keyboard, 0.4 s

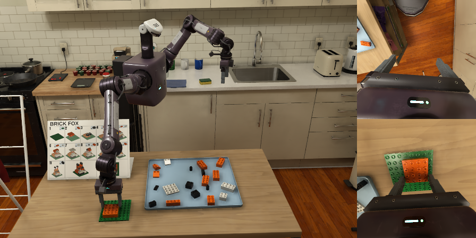R -312 955 1093, 0 100 -1, -100 0 -5, 64. L 269 639 1833, 0 100 0, 31 0 95, 110. Base. Camera 993, -1 44 90, 100 2 0

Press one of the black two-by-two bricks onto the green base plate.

R> d18 r32 w4 e5 x20
